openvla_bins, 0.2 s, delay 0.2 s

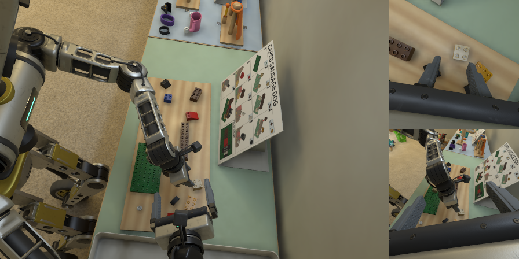R -28 144 671, -8 -60 80, 95 -29 -12, 110. L -20 154 964, 34 44 83, 23 82 -53, 47. Base. Camera 947, 11 -56 -82

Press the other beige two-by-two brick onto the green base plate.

128 128 128 128 128 128 255 129 128 128 128 128 128 110 128 128 128
